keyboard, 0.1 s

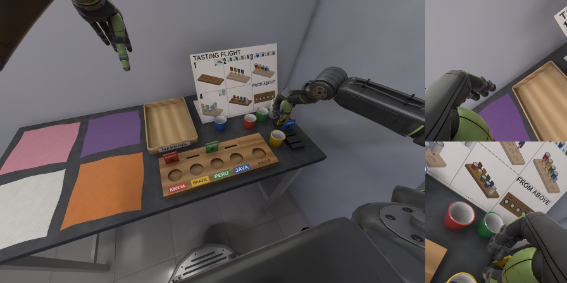R 261 423 484, 0 100 0, -24 0 97, 14, tips 15 33 124, 24 61 126, 7 61 125, -10 40 66, -22 39 60. L -225 180 443, 0 100 0, 31 0 -95, 96, tips 15 12 123, 21 -106 124, 4 -106 125, -13 -107 122, -28 -104 102. Base. Head -18 50. Camera 552, 0 77 64, 100 0 0

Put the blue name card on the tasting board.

R> d16 f3 w6
